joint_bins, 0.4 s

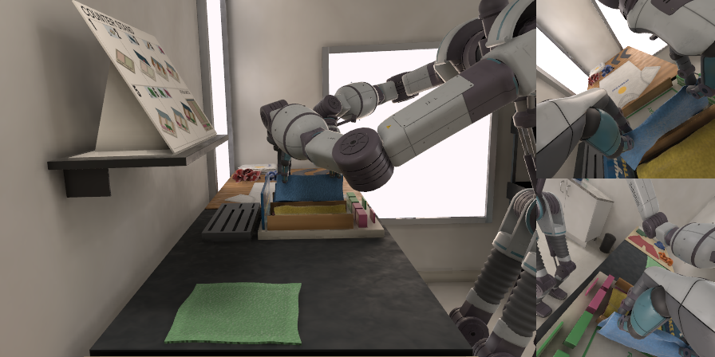R joints 67 78 -66 123 107 -58 -57, 466 -277 173, 0 1 -100, 0 100 1, 0, tips 22 41 153, 30 61 154, 6 60 153. L joints 73 5 -62 82 68 -72 -27, 647 -271 167, 2 -1 -100, 0 100 -1, 1, tips 22 -43 154, 30 -65 155, 6 -63 154. Torso joints 526. Base. Camera 597 1208 434, 7 -98 -18, -100 -7 -4

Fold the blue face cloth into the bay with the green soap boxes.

124 128 127 125 128 131 123 0 128 128 128 128 128 128 128 128 128 126 127 127 125 126 131 126 0 128 128 128 128 128 128 128 128 128 128 128 128 128
